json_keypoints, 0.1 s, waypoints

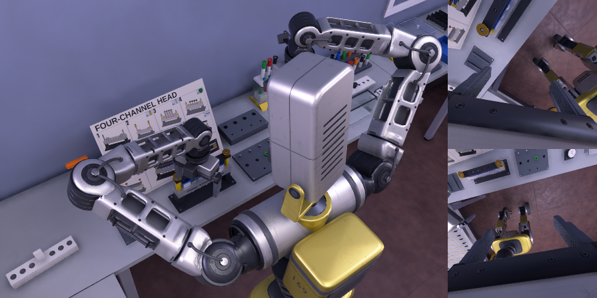R 300 -164 488, 0 0 -100, 0 -100 0, 110. L 340 94 262, 0 0 -100, -89 -45 0, 110. Base. Camera -254 436 1216, 53 -38 -76, -55 -83 3
{"right": {"points": [299.7, -164.4, 607.6, 299.7, -99.3, 487.6, 299.6, -229.3, 487.5]}, "left": {"points": [340.2, 94.1, 381.9, 282.1, 64.9, 261.9, 398.3, 123.3, 261.9]}, "base": [0.0, 0.0, 0.000]}

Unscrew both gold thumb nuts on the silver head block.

{"right": {"points": [299.3, -164.5, 607.2, 299.3, -99.4, 487.2, 299.3, -229.4, 487.1]}, "left": {"points": [340.7, 94.3, 382.1, 282.6, 64.3, 262.2, 398.8, 122.6, 261.9]}, "base": [74.4, 0.1, -0.014]}
